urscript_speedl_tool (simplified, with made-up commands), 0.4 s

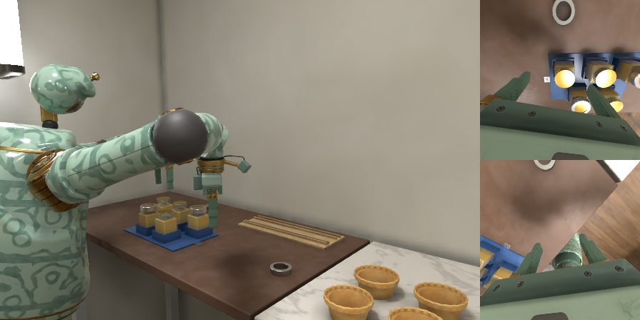R -73 279 904, 0 100 0, 10 0 -100, 72. L -291 281 1360, 0 100 0, 54 -1 -84, 110. Base. Camera 435, 0 14 99, 100 2 0

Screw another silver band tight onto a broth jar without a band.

right: speedl(in_tool([0.000, 0.000, 0.000, 0.00, 0.00, 0.00]), a=5)
right: rq_move(87)
left: speedl(in_tool([0.000, 0.000, 0.000, 0.00, 0.00, 0.00]), a=5)
left: rq_move(0)
set_base([0.015, 0.075, -0.424])
